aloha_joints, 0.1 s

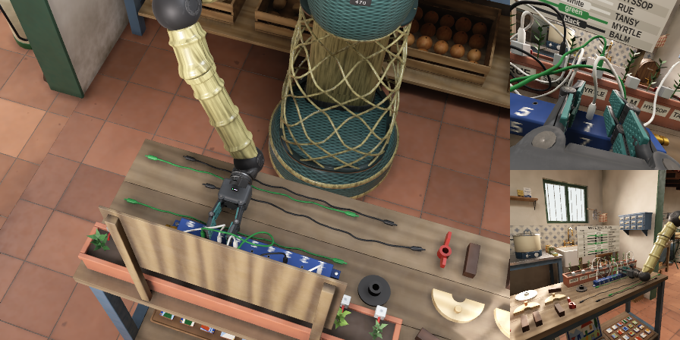R joints 107 26 22 104 -8 80 153, 894 -277 866, 99 -15 -4, -15 -99 0, 44. Torso joints 643. Base. Camera 1556 -59 2308, -51 -10 -85, -18 98 0
[1.866, 0.448, 0.377, 1.813, -0.136, 1.401, 2.666, 0.39, 0.643, 0.000, 0.000, 0.000]

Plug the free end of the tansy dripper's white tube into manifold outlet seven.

[1.867, 0.450, 0.377, 1.822, -0.137, 1.407, 2.665, 0.39, 0.643, 0.000, 0.000, 0.000]
